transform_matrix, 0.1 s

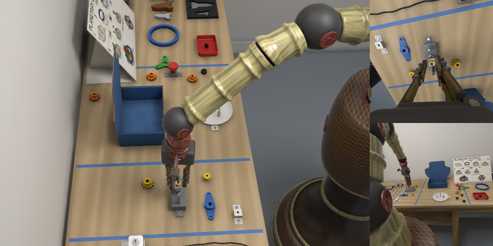R 597 473 890, 0 0 -100, 96 27 0, 25. Camera 334 1213 2105, 20 -61 -77, -94 -33 2
matrix: -0.267 0.964 -0.004 0.597 0.964 0.267 -0.005 0.473 -0.004 -0.005 -1.000 0.890; gripper: 0.025

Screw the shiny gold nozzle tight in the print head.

matrix: -0.663 0.749 -0.009 0.597 0.749 0.663 -0.002 0.474 0.004 -0.008 -1.000 0.890
